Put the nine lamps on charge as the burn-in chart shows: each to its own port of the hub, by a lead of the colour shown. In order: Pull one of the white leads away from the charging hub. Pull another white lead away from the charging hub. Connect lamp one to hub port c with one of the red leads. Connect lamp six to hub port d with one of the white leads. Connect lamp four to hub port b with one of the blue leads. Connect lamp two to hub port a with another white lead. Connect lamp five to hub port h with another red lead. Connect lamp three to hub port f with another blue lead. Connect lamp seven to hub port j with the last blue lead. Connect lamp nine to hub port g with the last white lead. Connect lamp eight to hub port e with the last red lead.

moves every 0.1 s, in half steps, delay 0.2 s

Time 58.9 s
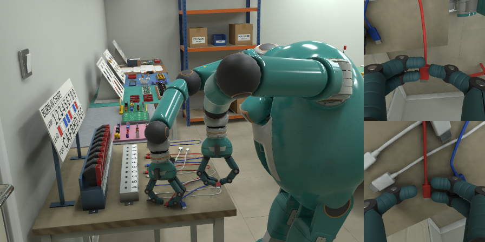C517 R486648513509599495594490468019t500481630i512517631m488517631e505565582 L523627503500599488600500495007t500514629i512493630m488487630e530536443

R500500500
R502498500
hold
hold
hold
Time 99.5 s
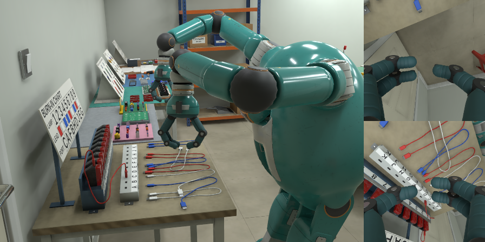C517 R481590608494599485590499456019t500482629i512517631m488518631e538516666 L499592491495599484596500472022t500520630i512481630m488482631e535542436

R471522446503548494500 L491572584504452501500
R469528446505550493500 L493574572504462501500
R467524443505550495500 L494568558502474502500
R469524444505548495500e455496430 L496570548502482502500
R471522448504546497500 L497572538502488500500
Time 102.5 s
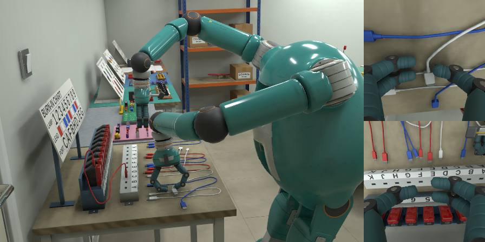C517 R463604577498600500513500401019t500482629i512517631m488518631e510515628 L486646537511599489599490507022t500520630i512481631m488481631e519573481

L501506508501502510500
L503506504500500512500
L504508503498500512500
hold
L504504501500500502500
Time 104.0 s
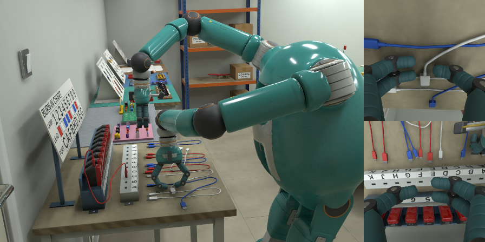C517 R463604577498600500513500401019t500482629i512517631m488518631e510515628 L487646539503598479599500514023t500520630i512480632m488481631e518573486

L503502490
L501508496
L500510498
hold
hold
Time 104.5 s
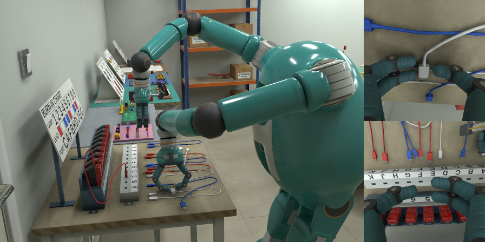C517 R463604577498600500513500401019t500482629i512517631m488518631e510515628 L488646535505597475598500518022t500520630i512481631m488481631e518572484

L502504498510500501500
L503502496522500505500
L501500494526500505500
L501498496524500503500i500499501
L500498498516500502500
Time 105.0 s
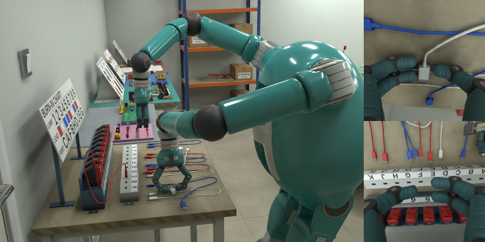C517 R463604577498600500513500401019t500482629i512517631m488518631e510515628 L488647534503598480598500518022t500520630i512481630m488481631e519573479

hold
hold
L500500502
Lt500496500i500505500m500504500
Lt500495500m500505500
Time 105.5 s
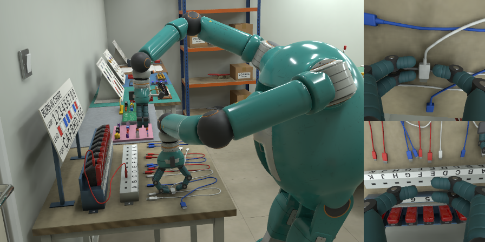C517 R463604577498600500513500401019t500482629i512517631m488518631e510515628 L488647534501600495598500519023t500520630i512480631m488481631e520574471

Li500505500m500505500
Lt500497500i500505500m500505500
Lt500502500i500505500m500502500
Li500506500m500500499
Lt500498498i500502498m500503498
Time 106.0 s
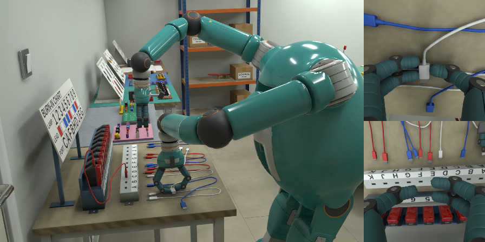C517 R463604577498600500513500401019t500482629i512517631m488518631e510515628 L488647534501600495598500519013t500516630i512486631m488485631e520574471

Lt500491495i500505496m500507496
Lt500486492i500508494m500511495
Lt500487493i500509495m500511495
Lt500488494i500508496
Lt500491495i500506497m500509496
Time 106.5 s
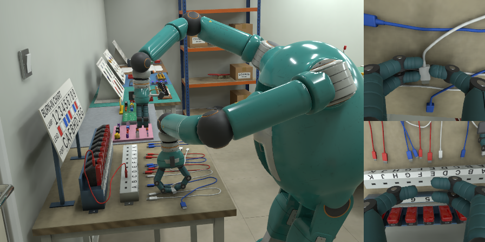C517 R463604577498600500513500401019t500482629i512517631m488518631e510515628 L488647534501600495598500519009t500515628i512490629m488487630e520574471

hold
Lt500490495m500510496
hold
hold
hold
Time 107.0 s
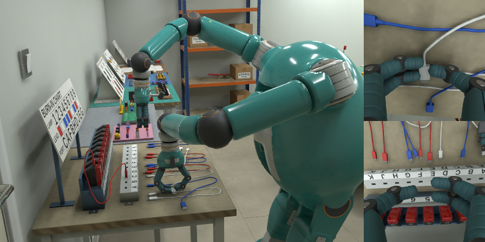C517 R463604577498600500513500401019t500482629i512517631m488518631e510515628 L488647534501600495598500519008t500514629i512491629m488487630e520574471

hold
hold
hold
hold
hold
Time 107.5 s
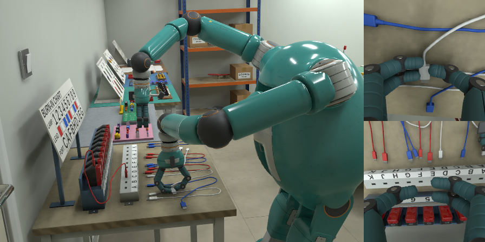C517 R463604577498600500513500401019t500482629i512517631m488518631e510515628 L488647534501600495598500519008t500514629i512491629m488487631e520574471

hold
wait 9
L500496500
L500488500
L500472498
R500502500 L501458494
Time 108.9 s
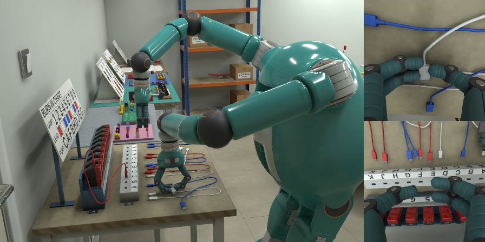C517 R463604577498600500513500401019t500482629i512517631m488518631e510515628 L488646534501600495598500519008t500514630i512491629m488487631e520574471

R501508496 L500448488
R501516492 L502448484498502498500
R500530486e492510485 L503456480498512498500
R500542482e487516478 L505466478500524498500
R503552478e483524476 L505472478500540500500e501474476
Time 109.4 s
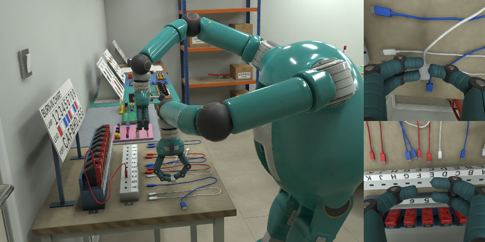C517 R463607576498600500513500401019t500482629i512517631m488518631e510516628 L488634531501600494599500517008t500514630i512491629m488487631e520568468

R503558474e483530476 L505478478500550500500e503474476
R504562472e482532471 L503482480500548498500
R502564472e484534470 L502488484498540498500t500490494i500507497
R501562474e484536470 L501494492498522500500
R501552476e487532472
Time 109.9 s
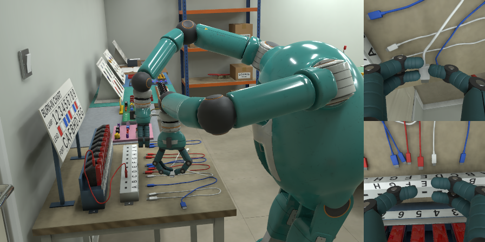C517 R464622569498600500513500401019t500482629i512517631m488518631e505523621 L489627525499600494598500478008t500514630i512491629m488487631e520561461

R505548480e489530476
R502536484e494524483 L500502500500500500500
R501520492e497514492
R501506496498500500500e500504498
hold
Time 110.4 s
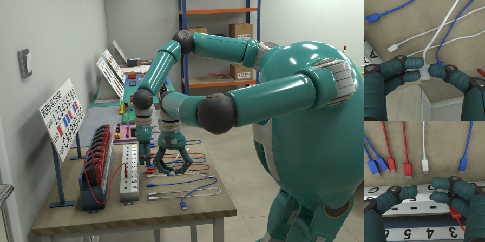C517 R465635564498600500513500401019t500482629i512517631m488518631e502532613 L489627525498600493596500471008t500514630i512491630m488487631e521561461

hold
hold
R508500501500496500500
R516498502500494500500
R518498502502496500500
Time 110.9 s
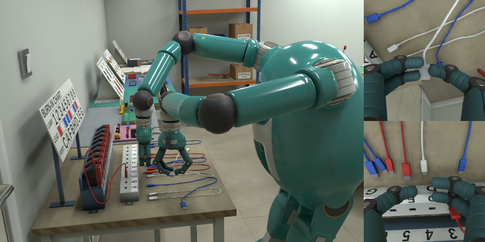C517 R465635564498600499513499401019t500482629i512517631m488518631e502532613 L489627525498600493596500472008t500514629i512491630m488487631e521561461

R516500502502496500500
hold
R504500501
hold
hold
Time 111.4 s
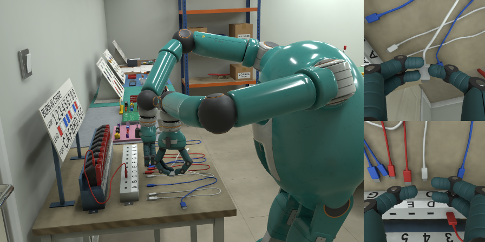C517 R469635564498600500517500401019t500482629i512517631m488518631e502531614 L489627525498600493596500472008t500514629i512491630m488487631e521561461

R502522498506500501500
R506544499512500502500
R508550497512502502500e493522459
R506542499510502503500
R502532498
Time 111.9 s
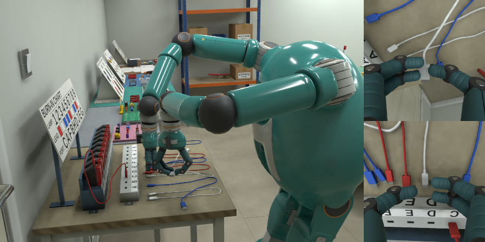C517 R470641564498600505517506402019t500482629i512517631m488518631e501533611 L489627525498600493596500472008t500514630i512491630m488487631e521561461

R502522500502500500500
R500512500
R500506500
R501504490
R504502482
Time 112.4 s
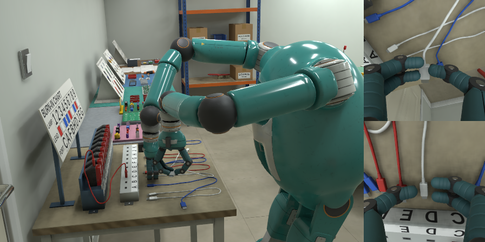C517 R470648564497600509516509402019t500482629i512517631m488518631e500538605 L489627525498600493596500472008t500514630i512491630m488487631e521560461

R505500478
R503500480
R503502490496500499500
R506504501490500499500
R505504505488500498500
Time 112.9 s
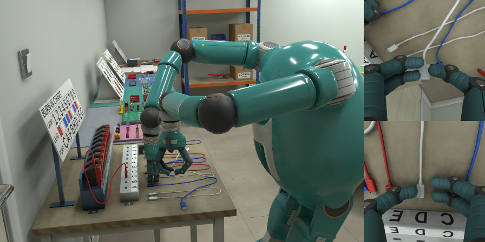C517 R471648560497600509516509402019t500482629i512517631m488518631e500539602 L489627525498600493596500472008t500514630i512491630m488487631e521560461

R505504507488500498500
R503502504492500499500
hold
hold
hold
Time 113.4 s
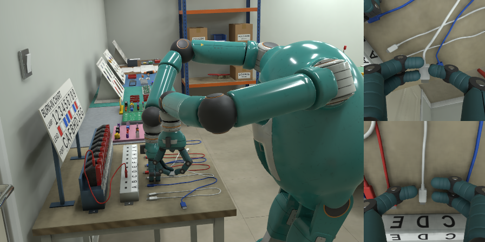C517 R472649560498600500516500401019t500482629i512517631m488518631e500539608 L489627525498600493596500472008t500514630i512491630m488487631e521561461

R500504500
hold
R500504500
L500500500
Rt500500501
Ri500501501
hold
R496502499500508500500
R492502499500514500500i500501501e499500492
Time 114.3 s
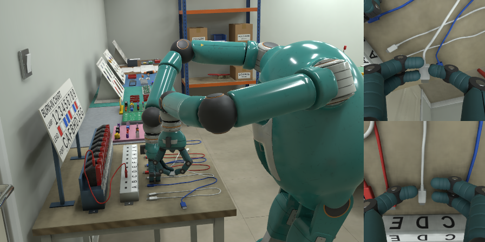C517 R472649560498600500516500401018t500482629i512517630m488518631e500540608 L490627525498600493596500472008t500514630i512491630m488487631e521561461

R492502499500510500500e499498494
Ri500502501e500500498
Rt500499501
hold
R500502500i500501501
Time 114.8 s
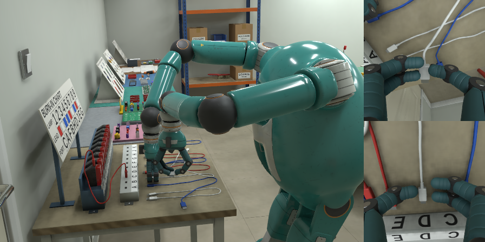C517 R471649560498600500509500400018t500482629i512517630m488518631e500539607 L490627525498600493596500472008t500514630i512491630m488487631e521561460

hold
Rt500505500i500496500m500495500
R500504500i500495500
Rm500495500
Rt500503500i500495500m500495500
Rt500503500i500496500m500495500
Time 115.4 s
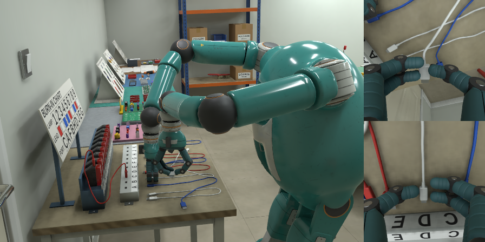C517 R471649560498600500509500400013t500485629i512515630m488515631e500539607 L490627525498600493596500472008t500514630i512491630m488487631e521561461

Rt500498500i500496501m500500499
Ri500496501m500501500
Rt500502498i500498499m500497498
Rt500509496i500495497m500492497
Rt500513492i500492494m500488494
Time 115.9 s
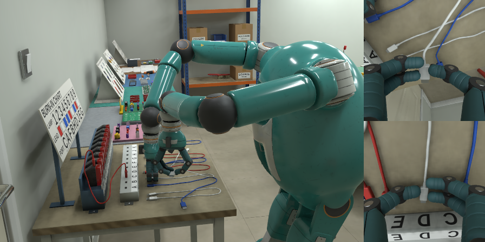C517 R471649560498600500510500400008t500486629i512510630m488512631e500540607 L490627525498600493596500472008t500514630i512491630m488487631e521561461

Rt500513492i500491495m500488494
hold
Rt500513492
hold
Ri500491495
R500500500
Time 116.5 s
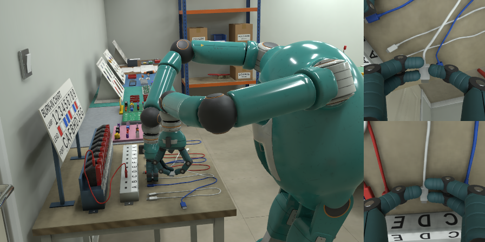C517 R471649560498600500509500400005t500488629i512508629m488511630e500540607 L490627525498600493596500472008t500514630i512491630m488487631e521561461

R500494500
R498478502 L498492500502504500500
R495458505 L496480501502512500500
R493438509498498500500e507458521 L494464503500522500500
R494422515498496498500e513448528 L491450505500530498500
R493410521500494500500 L487440506500536498500
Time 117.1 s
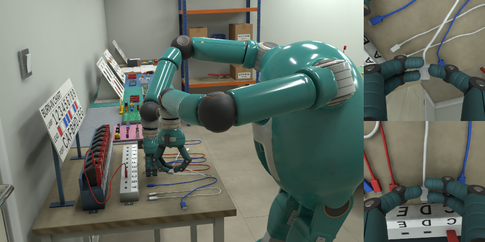C517 R471644561498600500509500400005t500488629i512508629m488511631e501536609 L489625525498600494595500468008t500514630i512491630m488487631e521559460

R495408524 L485434506500538500500
R497410526 L485438508500540500500
R499408526e524448535 L485438510500540500500
R502406529e528446534 L484438514500538498500
R504404533e531450538 L482436516500540498500
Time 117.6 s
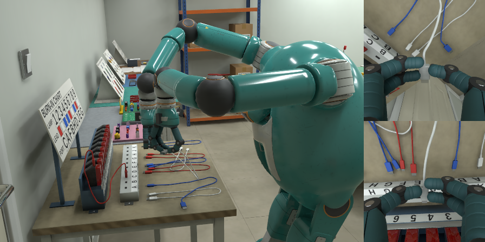C517 R469618567498600499513500401005t500488629i512508629m488511631e505522619 L485607527496600495576500435008t500514630i512491630m488487631e520550462

R504402535e535454541 L482436518500540500500
R506410535e534462537 L484442518500538500500
R506422529e528470530 L486450516500532500500
R505440523e521478521 L488462513500524500500
R504464515 L491476507500516500500
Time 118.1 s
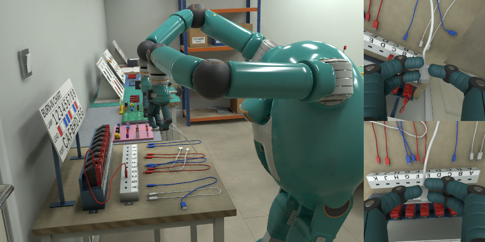C517 R470592576497600499513500401005t500488629i512508629m488511631e515508630 L480590531495600497547500412008t500514630i512491630m488487631e518541467

R501482506 L496486503500508502500
hold
hold
hold
hold
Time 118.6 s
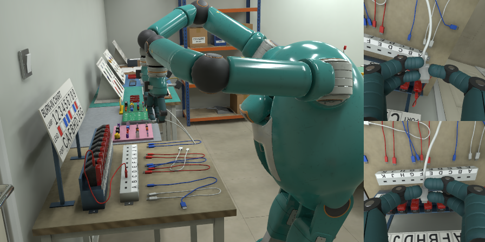C517 R471585579498600500513500401005t500488629i512508629m488511631e518505634 L479585533495600497538500407008t500514630i512491630m488487631e518538469

hold
hold
hold
hold
hold
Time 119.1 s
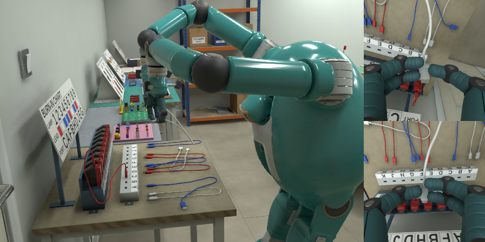C517 R470585579498600500513500401005t500488629i512508629m488511631e518505634 L479585533495600497538500408008t500514630i512491630m488487631e518538469

hold
hold
hold
R500500502501474506500 L498502500497528506500
R499502506502448514500 L496502499494558511500
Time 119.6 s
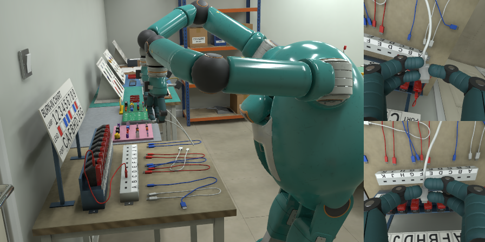C517 R470585579498600500513500401005t500488629i512508629m488511631e518505634 L479585533495600497538500408008t500514630i512491630m488487631e518538469

R499504508505434521500e513500526 L496502501490576517500
R499504508509426525500e517496526 L494504503485584520500
R497504508513418528500e518498531 L492506501477592521500t500489493i500507496m500511494
R495506507518414533500e518500531 L492508501471596522500t500487493i500508496m500512494
R495508509524412535500e516502528 L492508503465598522500t500486491i500510495m500513493
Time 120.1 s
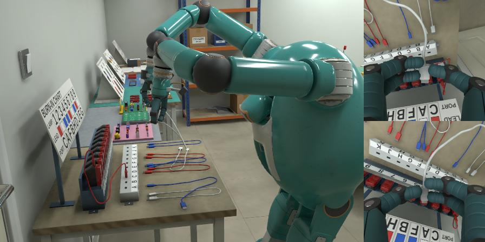C517 R470586580481598499563511423005t500488629i512508629m488511631e521505639 L477586533478598496478491403008t500514630i512491630m488487631e519538467

R494506511529412538500e516504528 L490506503461596523500m500514493
R493510511535416539500e513504524 L490510503454592524500t500485490i500510494e504480499
R491508509539420541500e512502518 L489508505451588524500
R491510509543428542500 L487508504449580524500
R489514509547434544500 L488514502447570523500
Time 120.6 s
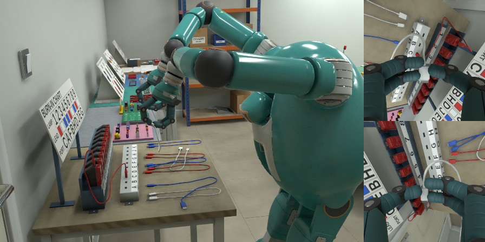C517 R467588583451587495587549499005t500488629i512508630m488511631e525506647 L474588534451587492419451467008t500514630i512492630m488487631e519535465

R481508510548440549500 L487508504446562525500
R470510510554444551500 L485514506444556525500
R457514508561448558500e467542490 L483518510440552528500
R445516507566452563500e458570497 L480520512438550530500t500487491
R435516506568462565500e453584492 L478520511433544532500t500489494i500507496m500511495
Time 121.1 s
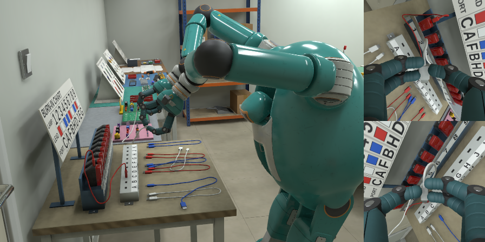C517 R461591585421561492539560569005t500488629i512508630m488511631e524509648 L469591535426567489437438546007t500514630i512492630m488487631e519530469

R429516505566472565500e452588482 L476524511431538531500t500488493i500508496m500512494
R427514501560480562500e458586478 L476520513435530532500t500489494i500507496
R429516501554488553500e463578471 L478522513438524530500
R436518500539494539500 L480520512442516527500t500489493
R442518498525498525500 L483518510451512524500
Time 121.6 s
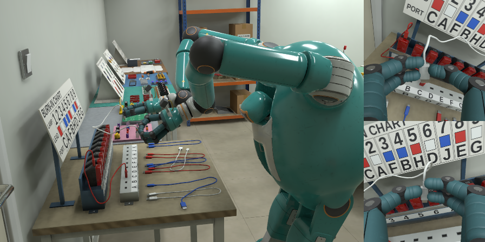C517 R444594586402518488492519598004t500488629i512508630m488511631e512530645 L463596538408537488475467591007t500514630i512492631m488487632e517529486

R448520495512500514500 L485514508461508519500
R454524494 L489510507472504514500
R460528495 L496506503485502508500
R464530495 L500504502
R470526496
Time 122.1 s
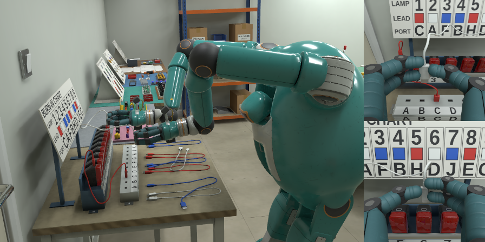C517 R427600585401499487487495599005t500488629i512508630m488511631e506542636 L458600541401510487488506599008t500514630i512492631m488487632e517534502

R478520497
R490512499
hold
hold
hold
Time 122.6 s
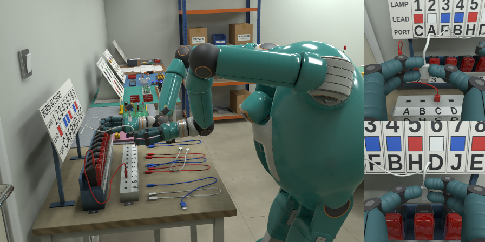C517 R421605584401499487487495599005t500488629i512508630m488511631e504548632 L458600541401510487488507599008t500514630i512492631m488487632e517535502

R500506500
R500512500498498500500
R502514500496498501500
R502514500496500501500
R502514500
R500510498
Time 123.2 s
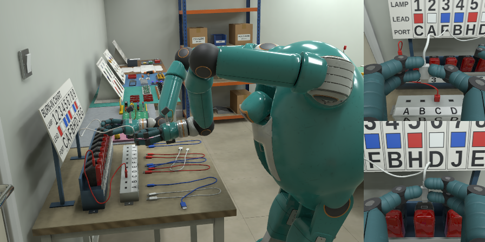C517 R421607584401499486487497599005t500488629i512508630m488511631e504549632 L458600541401510487488507599008t500514630i512492631m488487632e517535502

R500508498
R500506500
hold
hold
hold
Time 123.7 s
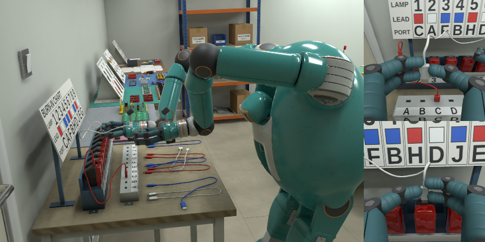C517 R422610584401498487487498599005t500488629i512508630m488511631e504552631 L459600541401510487488507599008t500514630i512492631m488487632e517535502

R500504502500498500500
R500504502500492498500
R500506502500494500500
R504508501500504502500
R504510501500510502500
R500510500500510498500
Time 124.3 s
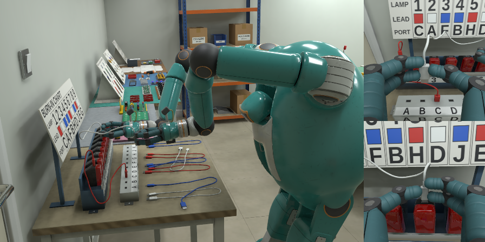C517 R421610584401498483483498599005t500488629i512508630m488511631e504552632 L459600541401510487488507599008t500514630i512492631m488487632e517535502

R498510500501504494500
R498512500501496494500
R500514502501492496500
R500516502500490500500
hold
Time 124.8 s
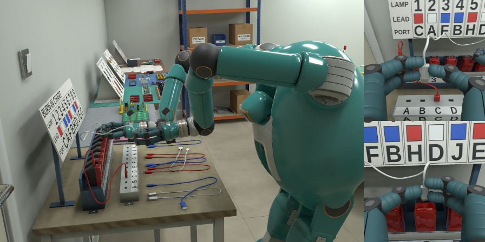C517 R422611584401499487487498599005t500488629i512508630m488511631e504552631 L459600541401510487488507599008t500514630i512492631m488487632e517535502

R500512502500502500500
R500510500500506498500 L498498500
hold
Rt500513492i500490494m500486493
hold
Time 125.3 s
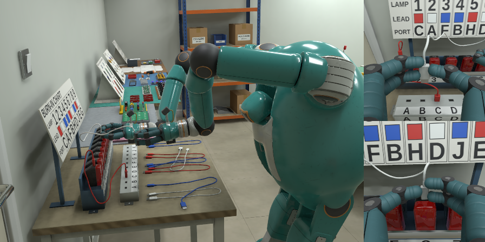C517 R422611584401499486486498599005t500488629i512508630m488511631e504553631 L459600541401510487488507599008t500514630i512492631m488487632e517535502

hold
R500504502500500500500t500507496i500495497m500493497
R500500502t500500499i500500499m500499500
Rt500498500i500502500m500501500
R500498500t500497500i500503500m500503500e499492494
Rt500496500i500505500m500504499
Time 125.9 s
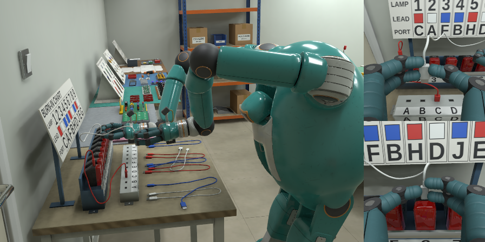C517 R422611584401499486486498599005t500488629i512508631m488511631e504553632 L459600541401510487488507599008t500514630i512492631m488487632e517535502

R504496499t500495500i500507500m500506499
R512498502i500506500
R520494505m500502500
R529492506
R538490505t500500501
